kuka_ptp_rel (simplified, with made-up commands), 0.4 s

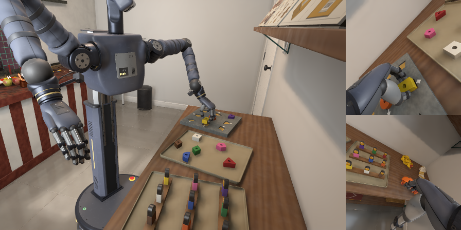R joints -5 140 -34 122 -26 3 156, 421 -451 263, 0 0 -100, 100 0 0, 96, tips 15 -12 123, 21 106 124, 4 106 125, -13 107 122, -28 104 102. L joints 41 97 -88 125 11 -33 87, 354 427 57, 0 0 -100, -99 -14 0, 26, tips 16 -25 124, 25 -65 126, 6 -66 125, -10 -43 56, -22 -42 51. Torso joints 703. Base. Camera 949 -702 597, -56 73 -39, 78 62 5

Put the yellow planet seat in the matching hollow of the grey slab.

R: PTP_REL {A1 -0.08, A2 0.03, A3 0.06, A4 -0.02, A5 0.02, A6 -0.01, A7 0.03}
L: PTP_REL {A1 -0.09, A2 -0.83, A3 -0.17, A4 -0.97, A5 -0.41, A6 0.18, A7 0.30}
L: GRIP(10.8)
